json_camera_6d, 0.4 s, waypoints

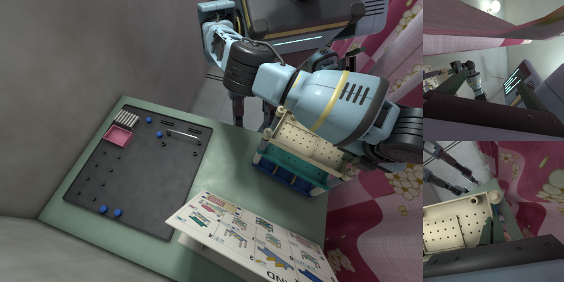R 360 43 518, 16 24 96, 84 48 -26, 2. L 523 -256 694, -15 16 -98, -10 -98 -14, 110. Base. Camera 741, -3 -46 -89
{"right": {"position": [0.360, 0.043, 0.518], "rotation": [0.520, -0.845, 0.123, 0.838, 0.477, -0.264], "gripper": 0.002}, "left": {"position": [0.523, -0.256, 0.694], "rotation": [0.984, -0.078, -0.161, -0.102, -0.985, -0.141], "gripper": 0.110}, "base": [0.000, 0.000, 0.000]}

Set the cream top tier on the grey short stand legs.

{"right": {"position": [0.360, 0.047, 0.528], "rotation": [0.521, -0.844, 0.123, 0.838, 0.480, -0.260], "gripper": 0.000}, "left": {"position": [0.523, -0.256, 0.694], "rotation": [0.984, -0.078, -0.161, -0.102, -0.985, -0.141], "gripper": 0.110}, "base": [0.000, 0.000, 0.000]}
